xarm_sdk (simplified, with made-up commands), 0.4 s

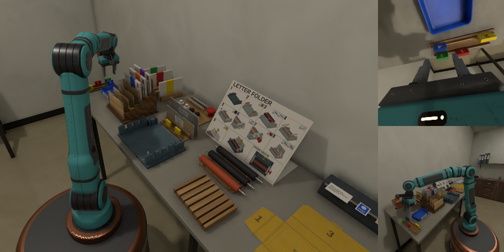R 516 564 96, 1 24 -97, -100 8 0, 54. Camera -162 -809 802, 58 56 -59, 72 -69 6
arm.set_servo_cartesian([516.4, 564.2, 96.2, 179.7, 13.7, -94.4])
arm.set_gripper_position(418)

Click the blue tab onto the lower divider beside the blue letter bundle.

arm.set_servo_cartesian([516.7, 563.8, 77.5, 179.8, 13.9, -94.4])
